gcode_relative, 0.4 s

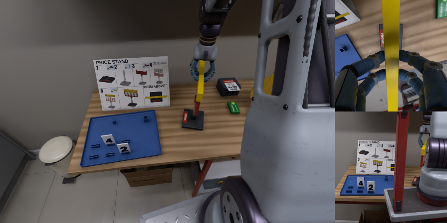R 728 -141 1108, 1 -1 -100, -45 -89 0, 15, tips 18 -14 146, 18 17 146, -18 17 145, -18 -14 145. Base. Head -17 47. Camera 213 167 1505, 65 -19 -73, -29 -96 0

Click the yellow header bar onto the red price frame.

G91 G1 X-0.1 Y0.0 Z-3.8 A0.0 B0.0 C0.0 S11.1
M100 (thumb) 0.0 -27.9 15.8
M100 (index) 0.0 40.6 24.6
M100 (middle) 0.0 37.1 21.7
M100 (ring) 0.0 -36.8 23.0
